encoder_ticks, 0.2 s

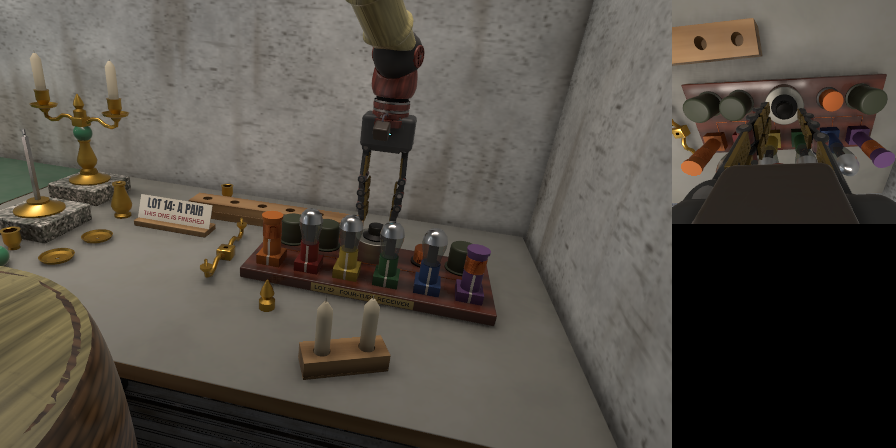R joints 24 39 26 64 0 50 -22, 685 -295 123, 0 -1 -100, -4 -100 1, 44. Torso joints 274. Camera -91 -339 423, 90 15 -40, 19 -98 8
2324,2496,2338,2780,2045,2616,1797,44,274

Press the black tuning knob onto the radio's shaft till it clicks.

2328,2447,2327,2804,2046,2656,1793,70,274
